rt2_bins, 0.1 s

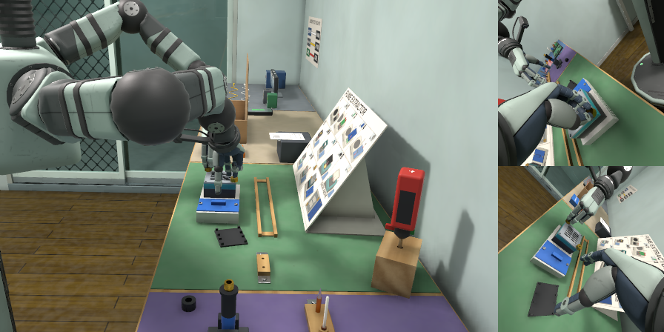R 394 -225 130, 1 0 -100, 72 69 1, 81, tips 13 -10 103, 20 90 104, 5 90 105, -8 34 55. L 450 -27 95, 1 -1 -100, 50 87 0, 3, tips 13 -31 104, 20 -47 105, 5 -47 105, -8 -34 55. Base. Camera -9 -966 495, 49 79 -36, 85 -52 3

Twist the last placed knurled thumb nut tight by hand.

0 128 128 128 128 128 128 0 128 128 128 128 128 128 128 128 128 128 128 128 128 127 128 129 129 85 231 128 128 128 128 128 128 128 128 128 128 128 128 128 128 128
